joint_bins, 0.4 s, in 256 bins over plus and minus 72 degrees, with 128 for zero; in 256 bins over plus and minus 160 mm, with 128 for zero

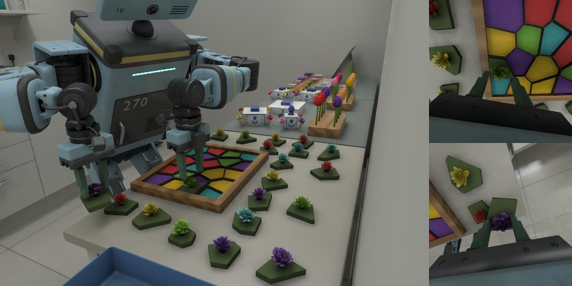R joints 109 79 -81 133 87 -90 46, 369 -346 90, 0 0 -100, 12 -99 0, 42. L joints 115 -7 -89 77 -95 90 -95, 458 -121 77, 0 0 -100, -2 100 0, 49. Torso joints 364. Base. Camera 1029 -610 432, -66 67 -35, 72 69 -4

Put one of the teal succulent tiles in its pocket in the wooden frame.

132 105 123 138 127 125 205 93 128 152 129 147 129 128 122 140 128 128 128 128
